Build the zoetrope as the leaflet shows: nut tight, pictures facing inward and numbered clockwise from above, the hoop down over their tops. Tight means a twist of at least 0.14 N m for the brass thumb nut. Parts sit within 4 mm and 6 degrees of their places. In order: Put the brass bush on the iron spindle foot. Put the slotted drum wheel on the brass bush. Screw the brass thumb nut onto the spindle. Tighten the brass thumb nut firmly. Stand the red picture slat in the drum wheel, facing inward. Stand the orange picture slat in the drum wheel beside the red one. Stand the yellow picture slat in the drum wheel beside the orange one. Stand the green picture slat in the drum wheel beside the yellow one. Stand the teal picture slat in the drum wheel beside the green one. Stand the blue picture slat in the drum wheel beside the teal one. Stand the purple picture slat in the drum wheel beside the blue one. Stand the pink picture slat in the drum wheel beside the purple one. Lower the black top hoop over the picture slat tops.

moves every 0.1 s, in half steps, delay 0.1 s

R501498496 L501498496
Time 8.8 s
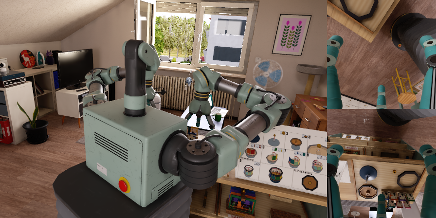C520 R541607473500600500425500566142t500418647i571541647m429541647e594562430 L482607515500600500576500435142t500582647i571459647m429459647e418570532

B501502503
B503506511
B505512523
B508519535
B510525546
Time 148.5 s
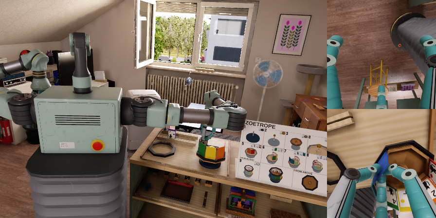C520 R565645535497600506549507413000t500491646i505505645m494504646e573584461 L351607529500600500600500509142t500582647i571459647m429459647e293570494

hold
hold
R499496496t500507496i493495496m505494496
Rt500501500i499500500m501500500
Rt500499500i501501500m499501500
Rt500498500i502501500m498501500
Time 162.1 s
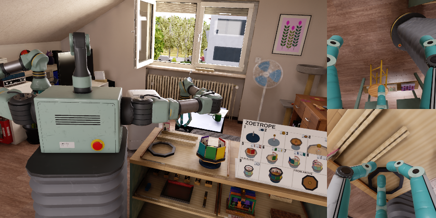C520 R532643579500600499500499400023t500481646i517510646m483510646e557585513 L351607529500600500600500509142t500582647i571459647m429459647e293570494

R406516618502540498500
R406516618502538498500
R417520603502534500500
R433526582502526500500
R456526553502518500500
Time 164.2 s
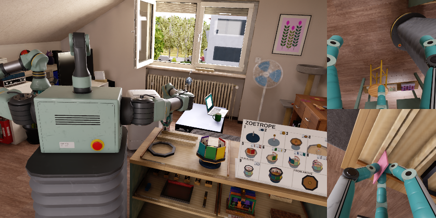C520 R513657605500600500471500404005t500488647i509505647m493505647e532593537 L350607529500600500600500509142t500582647i571459647m429459647e293571494

Rt500509496i489494494m508495494
Rt500513493i484491490m513491489
Rt500513493i484490489m515490489
hold
R501492496m514491490
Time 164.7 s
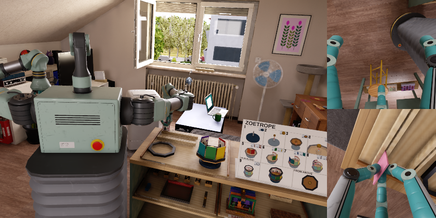C520 R513657605500600500471500404000t500490646i506504645m495504646e532593537 L350607529500600500600500509142t500582647i571459647m429459647e293571494

R501472496i485491490
R503448494
R520426479
R542418459502500502500
R571432431501500504500
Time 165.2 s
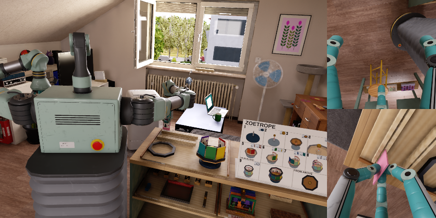C520 R515648603500600500471500404000t500490646i506504645m495504646e536588535 L350607529500600500600500509142t500582647i571459647m429459647e293571494

R592454413501500506500
R607474399501500506500
R613482396501500506500
R614486394503502507500
R614486394
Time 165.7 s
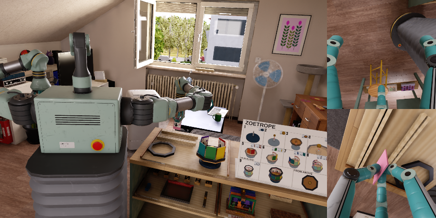C520 R534642585496600502471500404000t500490646i506504645m495504646e555585516 L351607529500600500600500509142t500582647i571459647m429459647e293571494

R612486392501502506500
R612486392501500506500
R612486392501500506500
R612486394501500506500
R614486394501500506500
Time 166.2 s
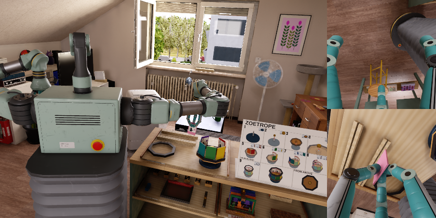C520 R556640565492600503470501404000t500490646i506504645m495504646e568583492 L351607529500600500600500509142t500582647i571459647m429459647e293571494

R612486394501500506500
R609488389501502506500
R597490387501502504500
R571496395
R542502408
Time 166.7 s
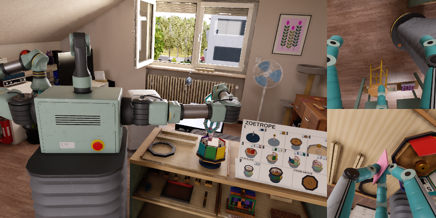C520 R578639542488599504470500405000t500490646i506504645m495504646e572581472 L351607529500600500600500509142t500582647i571459647m429459647e293571494

R519502438
R506502465500500500500
hold
hold
hold
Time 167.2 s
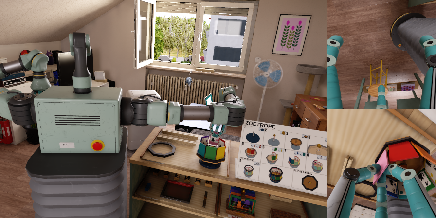C520 R579639537488599504470501405000t500490646i506504645m495504646e573580465 L351607529500600500600500509142t500582647i571459647m429459647e294571495

hold
hold
hold
R496494497
hold
hold
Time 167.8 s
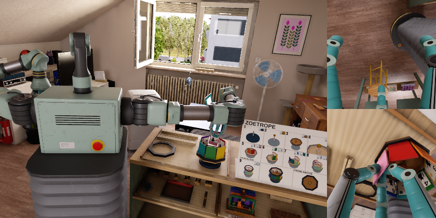C520 R579639536488599504470500405000t500490646i506504645m495504646e573580464 L351607529500600500600500509142t500582647i571459647m429459647e293571494

R496496497
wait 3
R498504498
R498512498500500498500
R499516496
R498516498
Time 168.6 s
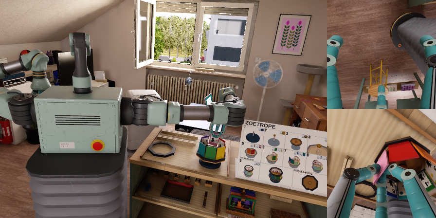C520 R579641536489599504470500405000t500490646i506504645m495504646e573580464 L351607529500600500600500509142t500582647i571459647m429459647e293571494

R501510496
R505506495500502498500
R501506496499502492500
R492508499499502484500
R484512499498500479500
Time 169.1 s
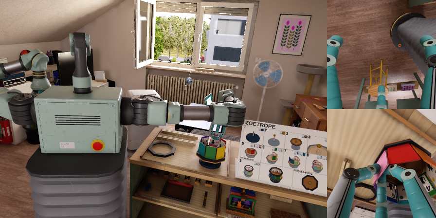C520 R580643536492600504469501405000t500490646i506504645m495504646e573580464 L351607529500600500600500509142t500582647i571459647m429459647e293571494

R480512501498494477500
R475506502499484484500
R473502501500470490500
R471498501501460496500
R471498501500454498500
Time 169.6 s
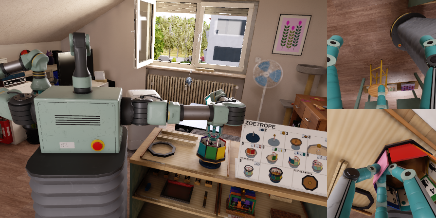C520 R576645537502600503481503402000t500490646i506504645m494504646e573580465 L351607529500600500600500509142t500582647i571459647m429459647e293571494

R470496499502450500500
R470496497502448500500
R468496495502448500500
R471496493502448500500
R471496491502448500500
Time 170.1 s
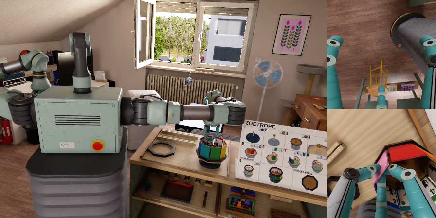C520 R570645537501600504515504401000t500490646i506504645m495504646e573579464 L351607529500600500600500509142t500582647i571459647m429459647e294571494

R471496489502448500500e503506494
R474498487502450500500
R476498488502456500500
R484498489500468502500
R489496492
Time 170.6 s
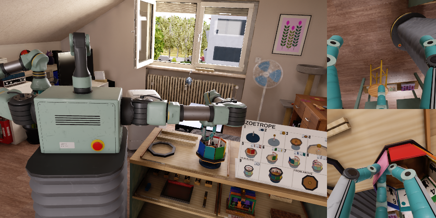C520 R565645535499600506545505411000t500490646i506504645m495504646e573580462 L351607529500600500600500509142t500582647i571459647m429459647e294571494

hold
R496496497500498500500
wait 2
Rt500509495i489493493m511493493
Rt500503499i496498498m504498498
R501498496t500499500i501500500m499500500
Rt500498500i502501500m498501500
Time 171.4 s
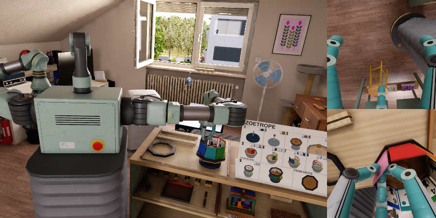C520 R565645535499600505548505412002t500489647i506505646m494504646e573580462 L351607529500600500600500509142t500582647i571459647m429459647e294571494

Rt500497499i503501499m497501499
Rt500496499i503502499m497502499
Rt500492500i508504500m491505500
R498496498t500495500i508504501
Rm494503501
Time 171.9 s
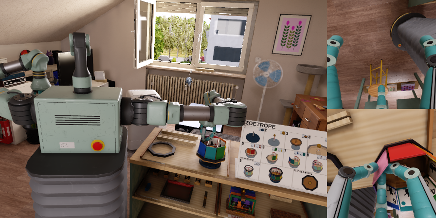C520 R565645534499600505548505412019t500481646i514508645m486509646e573580461 L351607529500600500600500509142t500582647i571459647m429459647e294571494

hold
Ri502501501
R498492498t500499501
R499486496m499500500
R498462498496500497500
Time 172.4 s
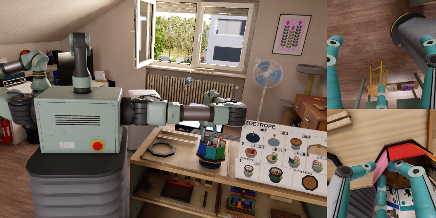C520 R565645534499600505548505412024t500480647i517510647m483510646e573580461 L351607529500600500600500509142t500582647i571459647m429459647e294571494

R490440498492500497500
R458438509490498496500
R420450517492496499500
R386470525
R371486528498494500500
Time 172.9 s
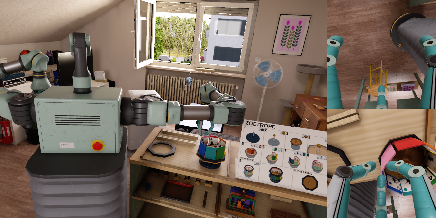C520 R556636536500600501549501413024t500480647i517510647m483510646e573580468 L351607529500600500600500509142t500582647i571459647m429459647e294571495

R363494531500494500500
R361498531500494500500
R359500530500494500500
R361500529500494500500
R361502529500494500500e463516619
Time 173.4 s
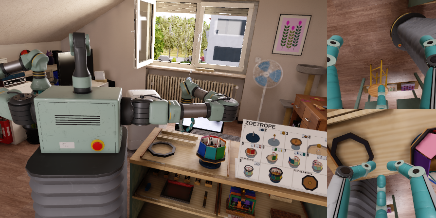C520 R530636543501600500553500415024t500480647i517510647m483510646e570583485 L351607529500600500600500509142t500582647i571459647m429459647e294571495

R365500527500494502500
R384500525500494502500
R407498518
R441498510
R469498505
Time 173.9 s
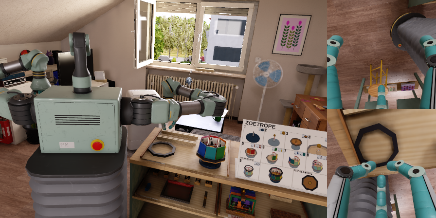C520 R508636548500600500555500417024t500480647i517510647m483510646e563585504 L350607529500600500600500509142t500582647i571459647m429459647e293571494

hold
hold
hold
hold
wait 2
R500498498
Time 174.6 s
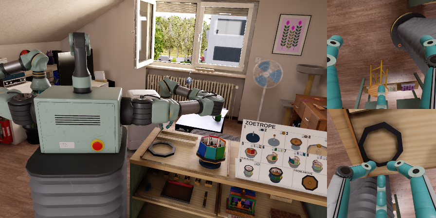C520 R507636548500600500555500417024t500480647i517510647m483510646e562586505 L351607529500600500600500509142t500582647i571459647m429459647e293571494

hold
R502498498
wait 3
Rm499501501
Rt500487504i512507504m488507504
Rt500455504i538522504m462522504
Rt500430491i563536491m438536491
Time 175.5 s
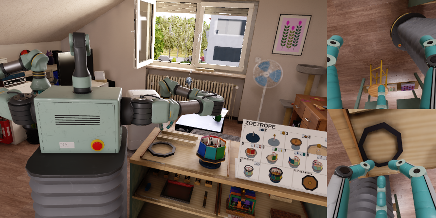C520 R507636548500600500555500417058t500461652i531518651m469518651e562586505 L351607529500600500600500509142t500582647i571459647m429459647e293571494

Rt500432477i563536478m437537478
Rt500457477i543525477m457525477
hold
Rt500492494
Rt500493493i502501498
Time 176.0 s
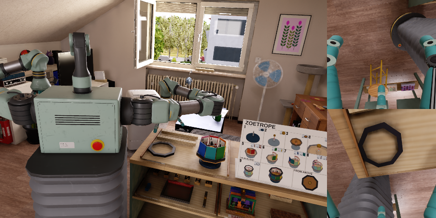C520 R507636548500600500555500417142t500393630i595555629m405555629e562586505 L351607529500600500600500509142t500582647i571459647m429459647e293571494

hold
hold
R498518498t500507506i493496505m508495505
R498538498t500503503i499499501m501499501
R498572498t500504503i496497504m504498504
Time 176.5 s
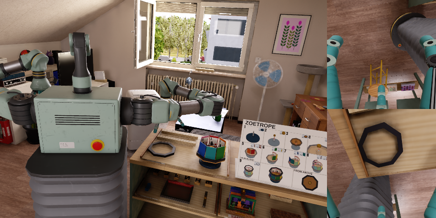C520 R507638549500600500556500417142t500396631i592553632m410552632e562586505 L350607529500600500600500509142t500582647i571459647m429459647e293571494

R500594498t500504503i497498501m504498502
R500612498t500506505i492496505m504498502
R501618496i497498501m503498501
R501604496t500504503i496498503m503498503
R501582496t500504503i494497504m507496505
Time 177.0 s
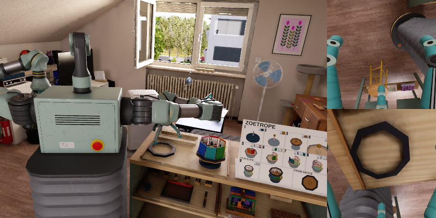C520 R507659549500600500556500417142t500402636i586550635m414550635e562594504 L351607529500600500600500509142t500582647i571459647m429459647e293571494

R500550498t500501501i498499502m502499502
Rt500504502i495497503m505497503
R498508498t500499499i501501499m499501499
Rt500499499
hold
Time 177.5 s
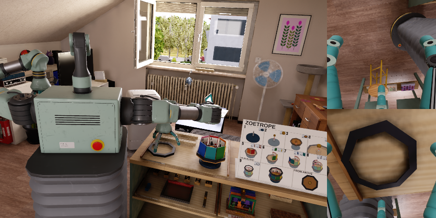C520 R507665548500600500555500417142t500403637i583548637m417548637e561597504 L351607529500600500600500509142t500582647i571459647m429459647e293571494

R500498498500498498500
hold
hold
hold
R498510498t500503503i498498503m503498503
R500524498t500511508i491494508m509494508
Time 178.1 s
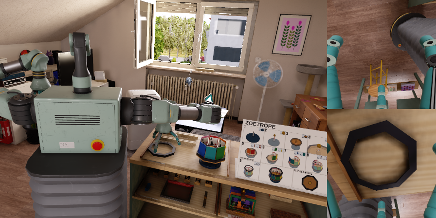C520 R507666549501600500556500417142t500404638i584549637m417548637e561597504 L351607529500600500600500509142t500582647i571459647m429459647e293571494

R500534498t500511508i490494508m510494508
R500534498t500512506i488493507m511493507
R500526498t500510503i494497504m506496504
Rt500500499i495497502m502499501
Rt500499499m506496503
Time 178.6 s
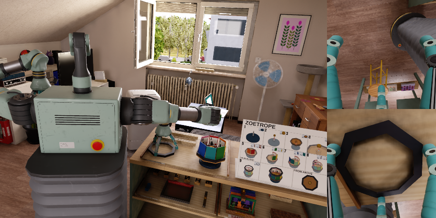C520 R507671549500600500556500417142t500415644i574543645m425543645e560600504 L350607529500600500600500509142t500582647i571459647m429459647e293571494

R501502496t500504502i490493504m513492505
Rt500511504i485491506m518489506
hold
Rm515491505
Rt500511504
Ri486491505m515490506
Rt500511504
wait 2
R500476498
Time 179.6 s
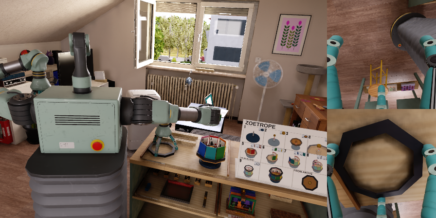C520 R507672548501600500556500417142t500414644i572542646m427542645e560600504 L351607529500600500600500509142t500582647i571459647m429459647e293571494

R500448498m514489506
R500408498
R498374498
R498354498t500512504i488490504m512489504
R501348494
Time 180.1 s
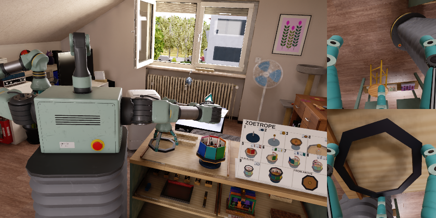C520 R507658549501600500556500417142t500413644i572542646m428542646e562593504 L351607529500600500600500509142t500582647i571459647m429459647e293571494

R522360488500502502500
R547382476
R584420462500504500500
R612456448500506500500i490491505
R632480440
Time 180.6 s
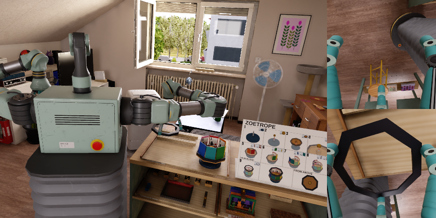C520 R515635545500600501555500417142t500413643i571541646m428541646e567584494 L350607529500600500600500509142t500582647i571459647m429459647e293571494

R641492437500506500500
R641496437498506500500t500514505i489491504m511490505
R641498437498508500500
R641498437
R641496437500508498500i491491504e507486390
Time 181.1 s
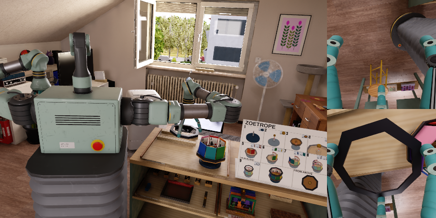C520 R542634534499600500551500414142t500413643i572540646m428541646e573579468 L351607529500600500600500509142t500582647i571459647m429459647e293571494

R641496437e499484398
R637498438500506498500t500515505m510489504e497486412
R617506445500506498500e495490434
R591510457
R553510473
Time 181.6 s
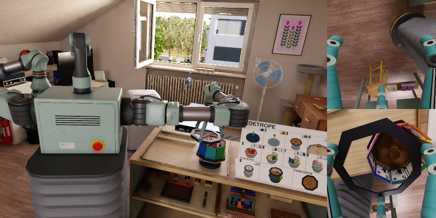C520 R568635523500600500548500412142t500413643i572540646m428541646e572577451 L351607529500600500600500509142t500582647i571459647m429459647e294571495

hold
hold
hold
R500496498i491491503m509490504
hold
hold
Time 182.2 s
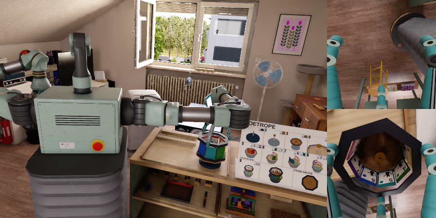C520 R573636520500600500547500412142t500413643i572540646m428540646e572577450 L351607529500600500600500509142t500582647i571459647m429459647e294571495

R499500496500502498500
R497504495499504496500
R497510495
R496512497
R498514498
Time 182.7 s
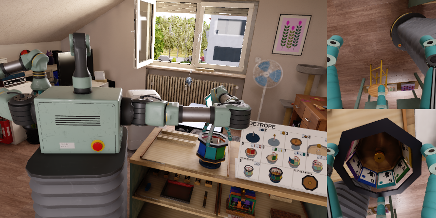C520 R573637520502600500546499411142t500413643i572540645m428540646e572577450 L351607529500600500600500509142t500582647i571459647m429459647e294571495

R498512498
R498512498
R498510498
hold
hold
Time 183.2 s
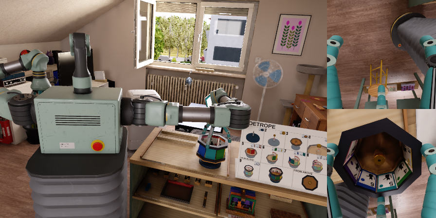C520 R573640520502600499546498411142t500413643i572540645m428540646e572577450 L351607529500600500600500509142t500582647i571459647m429459647e294571495

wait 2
Rt500511504i494493503m506493503
Rt500504501i498498501m502498501
Rt500499500i501500500m499500500
Rt500498499i502501499m498501499
Rt500497499i503501499m497501499
Rt500497498i504502498m497502498
Rt500493494i509506493m492505493
